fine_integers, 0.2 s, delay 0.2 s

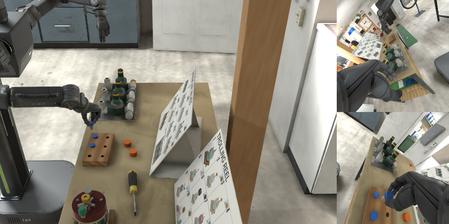R 472 -387 129, 0 -1 -100, 54 84 -1, 16, tips 13 25 104, 20 54 105, 6 53 105, -8 35 48, -18 34 43. L 443 280 203, 1 0 -100, -26 97 0, 31, tips 13 -17 105, 20 -61 105, 6 -61 105, -9 -34 55, -18 -32 50. Base. Camera 744 -1588 995, 3 82 -56, 100 -3 1
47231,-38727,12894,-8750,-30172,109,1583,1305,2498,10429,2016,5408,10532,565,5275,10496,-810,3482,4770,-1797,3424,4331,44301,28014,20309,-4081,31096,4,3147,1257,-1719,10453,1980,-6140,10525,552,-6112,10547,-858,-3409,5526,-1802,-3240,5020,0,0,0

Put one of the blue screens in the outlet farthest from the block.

47576,-26770,14271,-10262,-29690,-77,107,1448,3986,9942,1885,4631,10313,521,4572,10207,-819,3450,4821,-1768,3428,4331,44292,28011,20313,-4080,31088,-2,3144,1255,-1699,10490,1975,-6080,10522,550,-6116,10516,-863,-3423,5460,-1777,-3237,5026,10,4,0
